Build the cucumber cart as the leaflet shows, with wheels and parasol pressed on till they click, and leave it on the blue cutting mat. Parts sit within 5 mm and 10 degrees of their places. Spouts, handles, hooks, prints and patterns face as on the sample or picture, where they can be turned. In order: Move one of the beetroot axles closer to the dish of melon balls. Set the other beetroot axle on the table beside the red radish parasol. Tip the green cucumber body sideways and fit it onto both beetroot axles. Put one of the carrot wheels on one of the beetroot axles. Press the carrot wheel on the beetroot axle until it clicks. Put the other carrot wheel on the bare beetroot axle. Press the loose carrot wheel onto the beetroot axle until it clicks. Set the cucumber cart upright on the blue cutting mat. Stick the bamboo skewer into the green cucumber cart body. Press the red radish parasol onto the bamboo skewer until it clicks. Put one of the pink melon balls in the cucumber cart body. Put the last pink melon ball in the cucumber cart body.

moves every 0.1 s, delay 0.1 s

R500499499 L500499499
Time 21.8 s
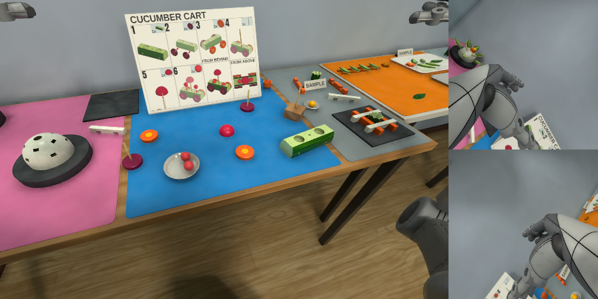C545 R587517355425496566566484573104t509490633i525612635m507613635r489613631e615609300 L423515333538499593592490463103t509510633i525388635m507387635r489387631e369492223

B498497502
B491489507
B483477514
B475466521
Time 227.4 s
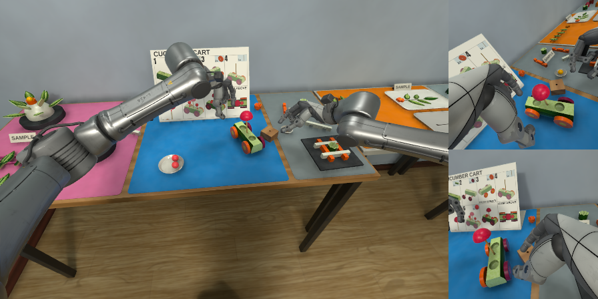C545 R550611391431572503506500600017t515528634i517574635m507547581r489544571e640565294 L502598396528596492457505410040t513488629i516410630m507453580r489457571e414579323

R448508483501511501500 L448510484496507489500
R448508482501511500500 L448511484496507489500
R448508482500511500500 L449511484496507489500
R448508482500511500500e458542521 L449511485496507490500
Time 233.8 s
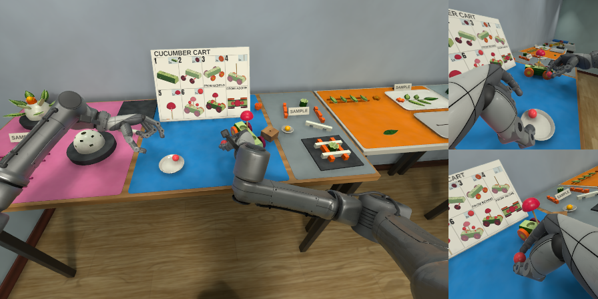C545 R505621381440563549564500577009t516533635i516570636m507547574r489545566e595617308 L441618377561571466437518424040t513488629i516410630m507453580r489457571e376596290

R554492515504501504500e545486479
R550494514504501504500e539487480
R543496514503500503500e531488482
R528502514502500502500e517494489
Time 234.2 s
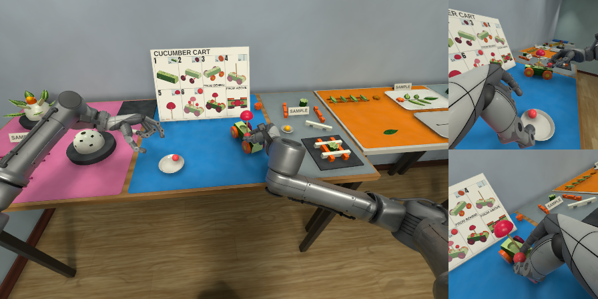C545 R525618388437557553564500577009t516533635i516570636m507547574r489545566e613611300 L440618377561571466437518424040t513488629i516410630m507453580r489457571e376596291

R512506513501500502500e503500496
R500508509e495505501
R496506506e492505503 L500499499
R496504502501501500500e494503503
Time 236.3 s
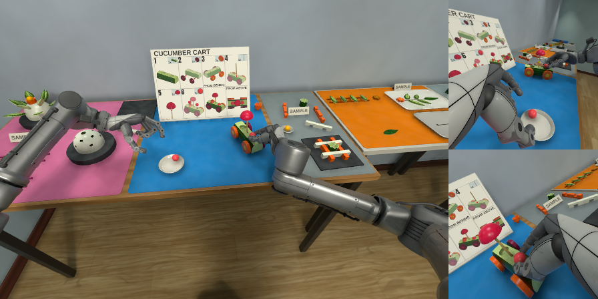C545 R529624393435554554564500577009t516533635i516570636m507547573r489545566e616612296 L441618377561571466437518424040t513488629i516410630m507453580r489457571e376596290

Rt500504499i500496499r500500499
Rt500501500i500499500r500500499
Rt500499500i500501500r500500501
Rr500500501
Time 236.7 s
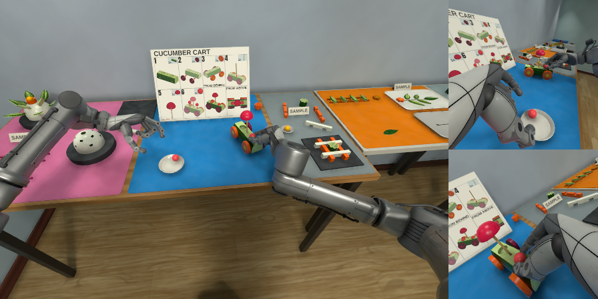C545 R529625393435554554564500577010t516532635i516571636m507547574r489545565e615612296 L441618377561571466437518424040t513488629i516410630m507453580r489457571e376596290

Rt500499500i500501500
Rt500499500i500501500
R500500499t500497500i500503500
Rt499496500i500504500m500500501
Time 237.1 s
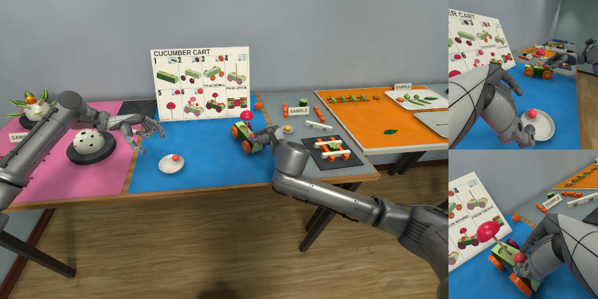C545 R529625393436554554564500577012t515531635i516572636m507547573r489545566e615612296 L441618377561571466437518424040t513488629i516410630m507453580r489457571e376596290

Ri500502500m500500502r500499502
Rm500499504r500499504
Ri500499500m499499504
Rm499499503r500500503
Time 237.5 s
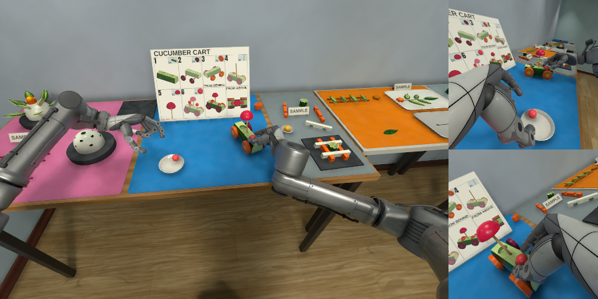C545 R529625393436554554564500577017t515528635i516575636m507547576r489544569e615613296 L441618377561571466437518424040t513488629i516410630m507453580r489457571e376596290

Rm500500502
Rm500501502
hold
hold
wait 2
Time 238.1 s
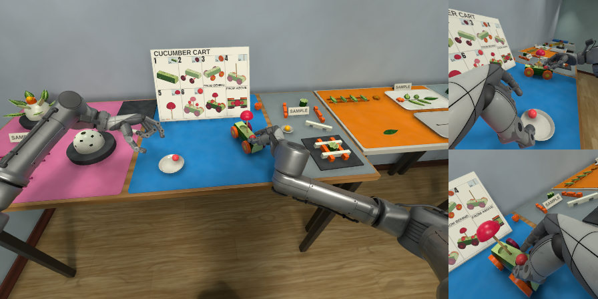C545 R529625393436554554564500577017t515527635i517574636m507547580r489544571e615613296 L441618377561571466437518424040t513488629i516410630m507453580r489457571e376596290

hold
hold
hold
hold
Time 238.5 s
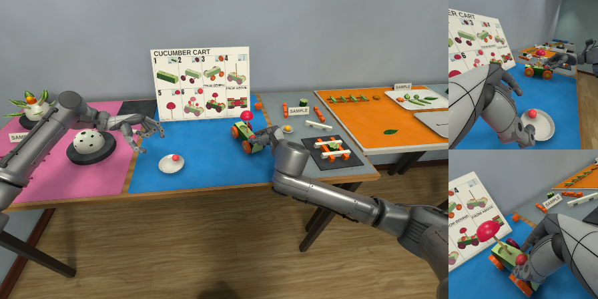C545 R529625393436554554564500577017t515527635i517574636m507547580r489544571e615613296 L441618377561571466437518424040t513488629i516410630m507453580r489457571e376596290

hold
hold
hold
hold
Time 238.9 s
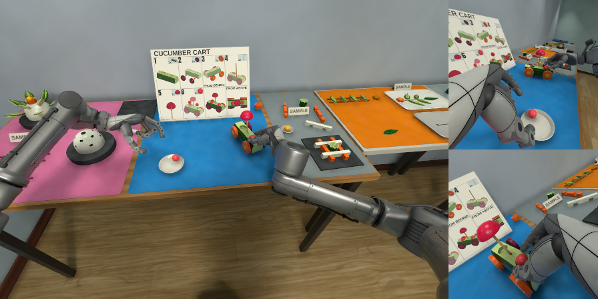C545 R529625393436554554564500577017t515527635i517574636m507547580r489544571e615613296 L441618377561571466437518424040t513488629i516410630m507453580r489457571e376596290

hold
hold
hold
hold
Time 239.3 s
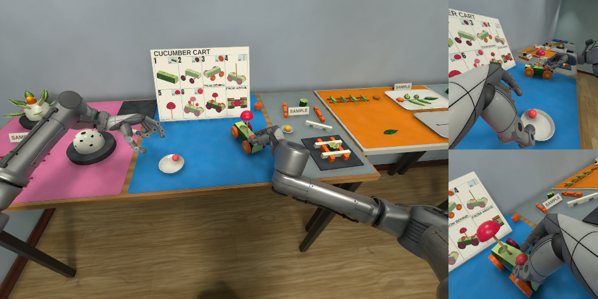C545 R529625393436554554564500577017t515527635i517574636m507547580r489544571e615613296 L441618377561571466437518424040t513488629i516410630m507453580r489457571e376596290

hold
hold
hold
hold
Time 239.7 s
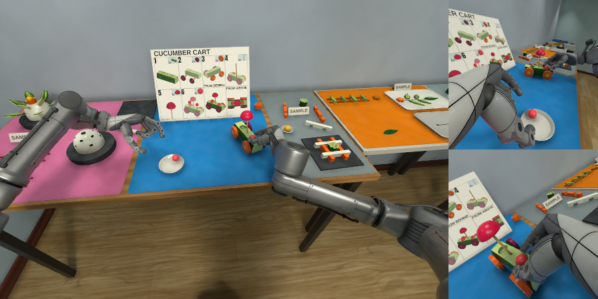C545 R529625393436554554564500577017t515527635i517574636m507547580r489544571e615613296 L441618377561571466437518424040t513488629i516410630m507453580r489457571e376596290

hold
hold
hold
hold
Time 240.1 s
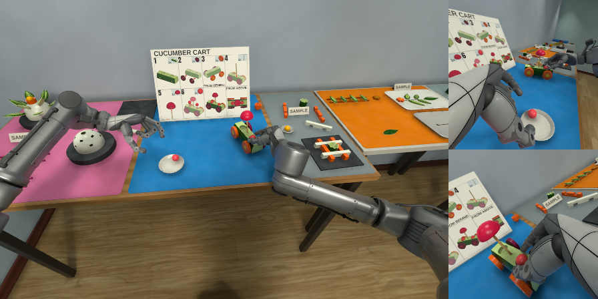C545 R529625393436554554564500577017t515527635i517574636m507547580r489544571e615613296 L441618377561571466437518424040t513488629i516410630m507453580r489457571e376596290

hold
hold
hold
hold
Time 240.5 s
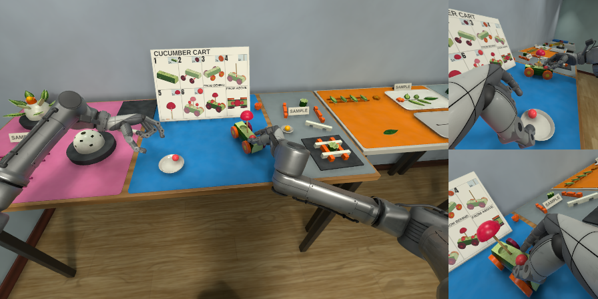C545 R529625393436554554564500577017t515527635i517574636m507547580r489544571e615613296 L441618377561571466437518424040t513488629i516410630m507453580r489457571e376596290

hold
hold
hold
hold
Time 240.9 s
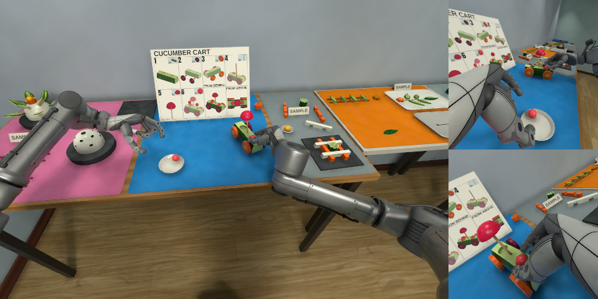C545 R529625393436554554564500577017t515527635i517574636m507547580r489544571e615613296 L441618377561571466437518424040t513488629i516410630m507453580r489457571e376596290

hold
hold
hold
hold
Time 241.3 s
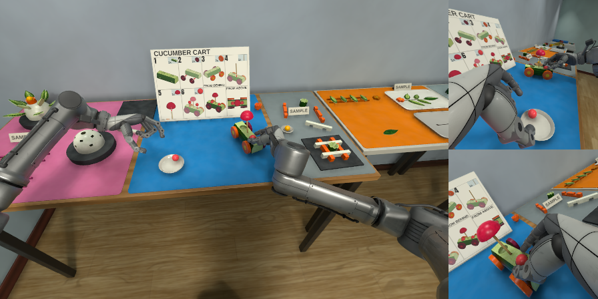C545 R529625393436554554564500577017t515527635i517574636m507547580r489544571e615613296 L441618377561571466437518424040t513488629i516410630m507453580r489457571e376596290

hold
hold
hold
hold
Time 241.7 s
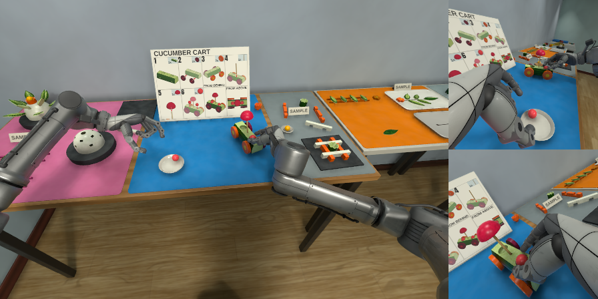C545 R529625393436554554564500577017t515527635i517574636m507547580r489544571e615613296 L441618377561571466437518424040t513488629i516410630m507453580r489457571e376596290

hold
hold
hold
hold
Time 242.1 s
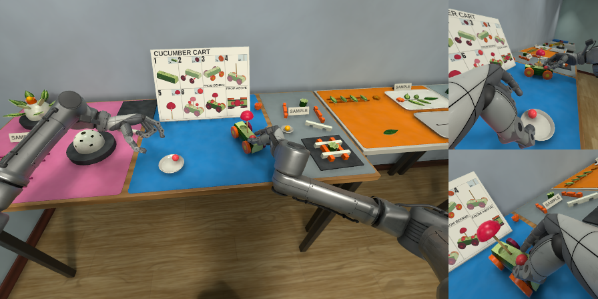C545 R529625393436554554564500577017t515527635i517574636m507547580r489544571e615613296 L441618377561571466437518424040t513488629i516410630m507453580r489457571e376596290

hold
hold
hold
hold
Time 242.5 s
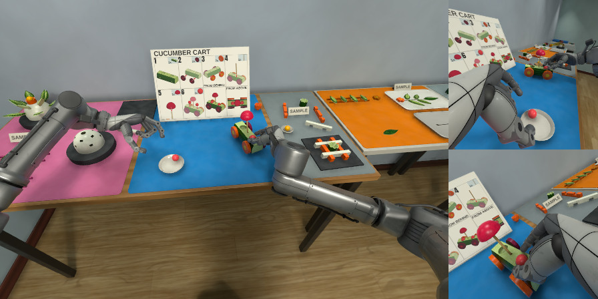C545 R529625393436554554564500577017t515527635i517574636m507547580r489544571e615613296 L441618377561571466437518424040t513488629i516410630m507453580r489457571e376596290

hold
hold
hold
hold
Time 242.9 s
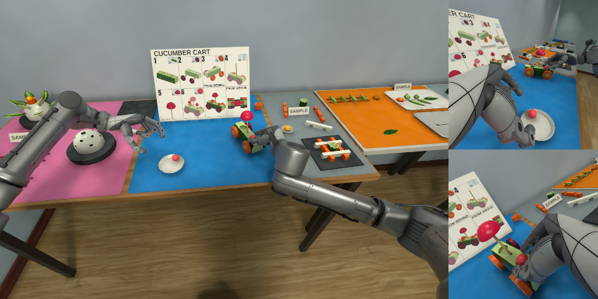C545 R529625393436554554564500577017t515527635i517574636m507547580r489544571e615613296 L441618377561571466437518424040t513488629i516410630m507453580r489457571e376596290

hold
hold
hold
hold
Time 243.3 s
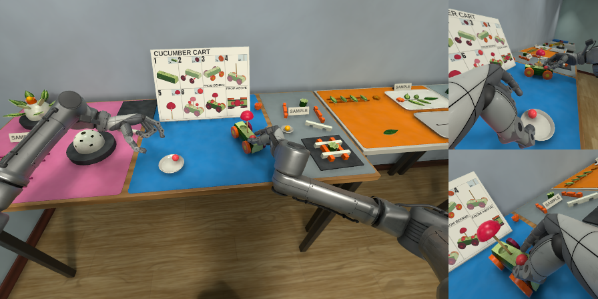C545 R529625393436554554564500577017t515527635i517574636m507547580r489544571e615613296 L441618377561571466437518424040t513488629i516410630m507453580r489457571e376596290

hold
hold
hold
hold
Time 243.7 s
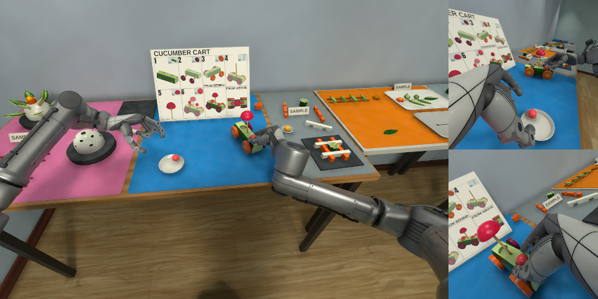C545 R529625393436554554564500577017t515527635i517574636m507547580r489544571e615613296 L441618377561571466437518424040t513488629i516410630m507453580r489457571e376596290

hold
hold
hold
hold
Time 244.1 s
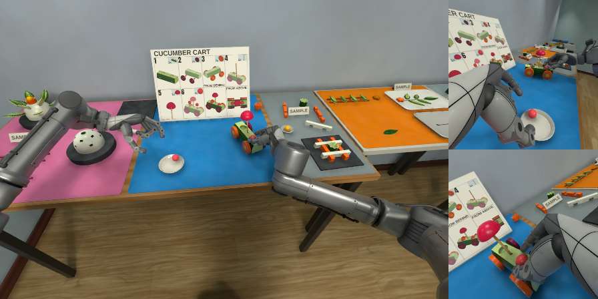C545 R529625393436554554564500577017t515527635i517574636m507547580r489544571e615613296 L441618377561571466437518424040t513488629i516410630m507453580r489457571e376596290

hold
hold
hold
hold
